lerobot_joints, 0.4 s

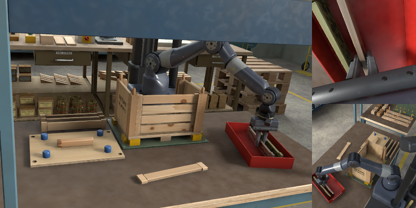R joints -30 68 47 0 65 -134, 597 309 20, 0 0 -100, -27 -96 0, 16. Torso joints 481. Base. Camera 1649 -642 635, -87 36 -34, 35 93 10
{"j1.pos": -29.8, "j2.pos": 68.0, "j3.pos": 46.9, "j4.pos": 0.3, "j5.pos": 65.1, "j6.pos": -134.5, "grip.pos": 14, "t1.pos": 481.4, "forward.pos": 0.0, "left.pos": 0.0, "turn_left.pos": 0.0}

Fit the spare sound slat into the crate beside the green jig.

{"j1.pos": -29.7, "j2.pos": 67.4, "j3.pos": 46.7, "j4.pos": 0.3, "j5.pos": 65.8, "j6.pos": -134.5, "grip.pos": 20, "t1.pos": 481.4, "forward.pos": 0.0, "left.pos": 0.0, "turn_left.pos": 0.0}
